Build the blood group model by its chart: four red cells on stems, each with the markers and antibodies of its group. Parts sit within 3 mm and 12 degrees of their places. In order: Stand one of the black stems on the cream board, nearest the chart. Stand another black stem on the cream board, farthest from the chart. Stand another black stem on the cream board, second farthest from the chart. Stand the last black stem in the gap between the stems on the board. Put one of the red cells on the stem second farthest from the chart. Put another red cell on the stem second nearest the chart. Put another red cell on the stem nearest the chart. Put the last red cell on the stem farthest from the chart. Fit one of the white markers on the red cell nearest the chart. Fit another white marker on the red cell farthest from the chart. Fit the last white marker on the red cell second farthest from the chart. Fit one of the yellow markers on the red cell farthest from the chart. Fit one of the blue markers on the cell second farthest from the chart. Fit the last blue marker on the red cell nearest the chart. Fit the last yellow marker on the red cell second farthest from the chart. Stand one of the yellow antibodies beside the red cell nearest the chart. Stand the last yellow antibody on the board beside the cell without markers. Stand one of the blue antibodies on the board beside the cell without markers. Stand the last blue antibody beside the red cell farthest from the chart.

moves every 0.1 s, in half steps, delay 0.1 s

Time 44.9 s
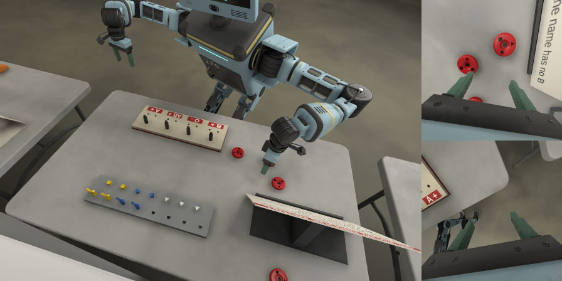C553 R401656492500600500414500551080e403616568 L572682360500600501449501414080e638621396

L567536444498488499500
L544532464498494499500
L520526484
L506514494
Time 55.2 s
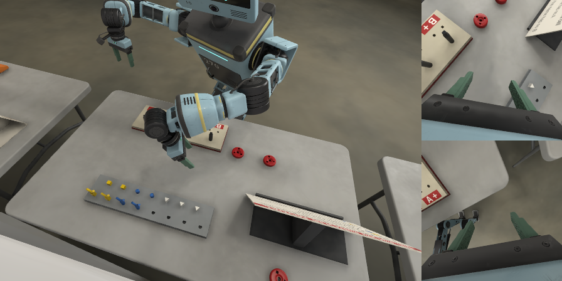C553 R401656492500600500414500551080e403616568 L492667359545589507515501401080e540604376

hold
hold
L513502506499500502500
L527504513499502504500
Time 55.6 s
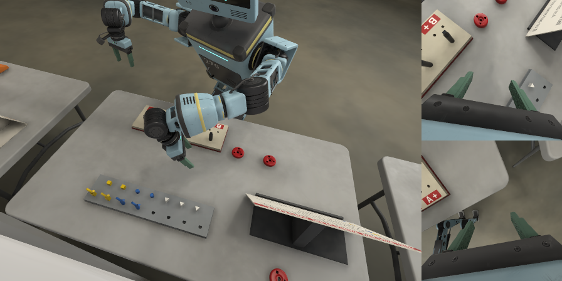C553 R401656492500600500414500551080e403616568 L492667360545589507515500401080e539604376

L550506521499508508500
L570508532499514515500
L582510540499518521500
L588514544501522523500
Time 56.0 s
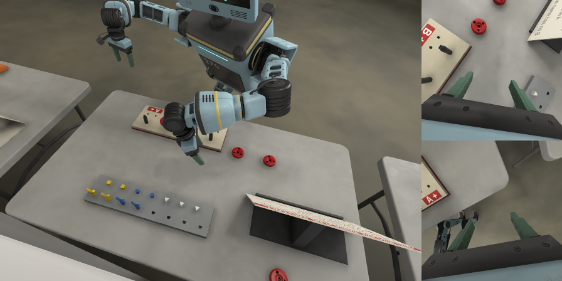C553 R401656492500600500414500551080e403616568 L504668366537593503507500400080e555601371

L594520548501522523500e635502493
L597528549502524524500e640514503
L599540552504524525500e645532513
L600550553506524525500e649548527
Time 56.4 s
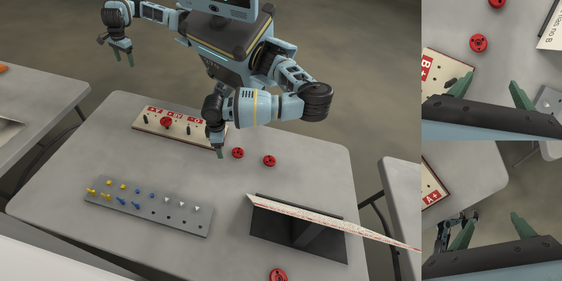C553 R401656492500600500414500551080e403616568 L527674378516599497488499401080e593604370

L590556547507524523500e633554538
L575562540506522521500
L552556528504514514500
L527544515503506505500
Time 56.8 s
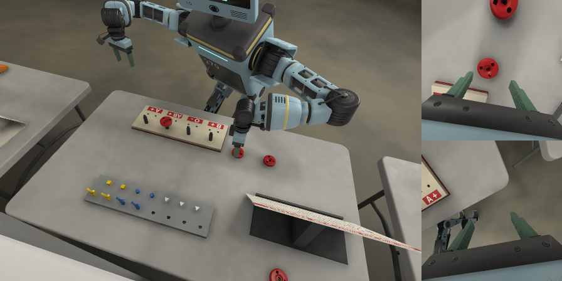C553 R401656492500600500414500551080e403616568 L543686386501600499474500404080e614613377

L509528505502502501500
hold
L500502500
hold
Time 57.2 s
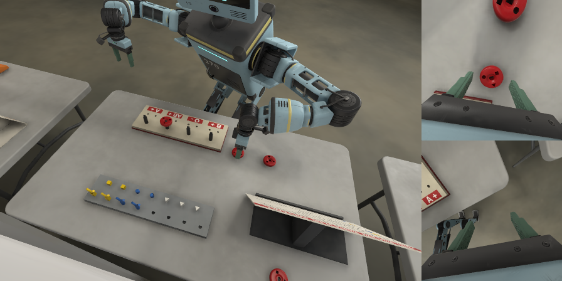C553 R401656492500600500414500551080e403616568 L545690387500600500472500404080e619617379

hold
L498512499500498500500
L497522501501494498500
L497530501
L498530499
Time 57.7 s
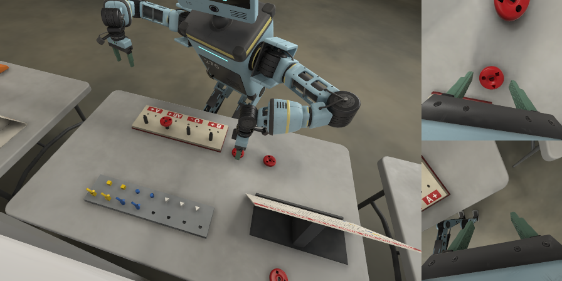C553 R401656492500600500414500551080e403616568 L544693387501600500474501403080e617617379

L500520500
L500508500500500500460
L502502501500500500460
L500502500500500500460
